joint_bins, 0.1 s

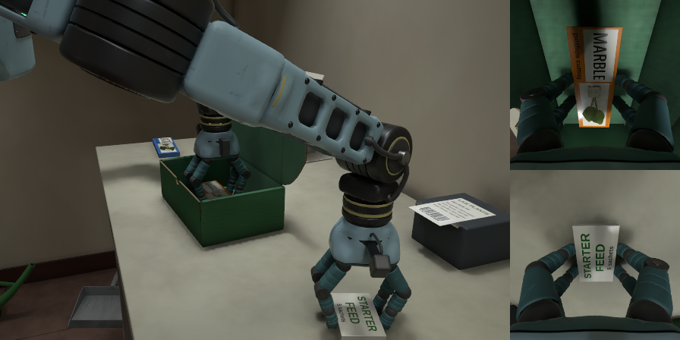R joints 66 55 -94 72 84 -64 -140, 502 -382 17, 0 0 -100, -94 35 0, 50, tips 19 -32 131, 19 35 131, -19 35 131, -19 -32 131. L joints 75 15 -106 87 -105 70 83, 425 13 40, 0 0 -100, 99 10 0, 53, tips 19 33 131, 19 -36 131, -19 -35 131, -19 34 131. Torso joints 743. Base. Camera 193 -816 391, 33 88 -33, 94 -35 1

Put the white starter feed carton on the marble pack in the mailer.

132 132 129 135 127 123 131 81 128 128 128 128 128 128 128 128 128 128 128 128 129 129 128 129 129 129 128 89 128 130 128 128 123 128 128 123 128 128 130 128 128 128 128 128
